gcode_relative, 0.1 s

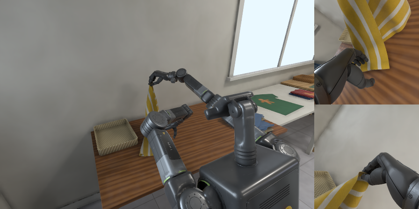R 808 22 383, 52 50 -69, 50 48 72, 0, tips 16 37 125, 21 51 126, 4 49 126, -13 47 121, -28 49 109. L 603 5 73, 0 0 -100, -65 -76 0, 57, tips 15 -11 124, 21 -83 125, 4 -82 125, -12 -82 122, -28 -85 109. Base. Camera -160 429 701, 83 -38 -41, -44 -90 -5

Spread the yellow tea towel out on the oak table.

T1 G91 G1 X0.3 Y-0.4 Z-0.1
T2 G91 G1 X0.0 Y0.0 Z0.0 A0.0 B0.0 C0.0 S56.9
